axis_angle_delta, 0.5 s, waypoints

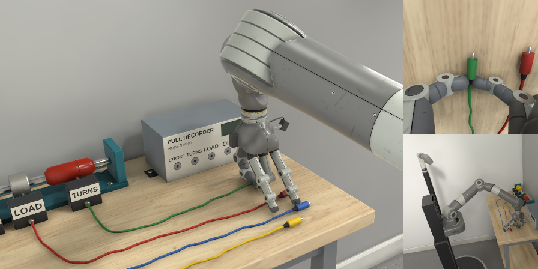R 673 -120 3, 0 0 -100, -98 18 0, 5, tips 0 -15 158, 30 124 157, 0 13 160, -30 124 157. Camera -81 598 624, 73 -54 -42, -62 -78 -5

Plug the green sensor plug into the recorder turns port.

position: 0.0 0.0 -0.2; rotation: 0.13 0.99 -0.04 0.1; gripper: 0.0; thumb: 0.0 2.1 -1.4; index: 0.0 -1.1 0.9; middle: 0.0 -3.3 -2.4; ring: 0.0 -1.1 0.9
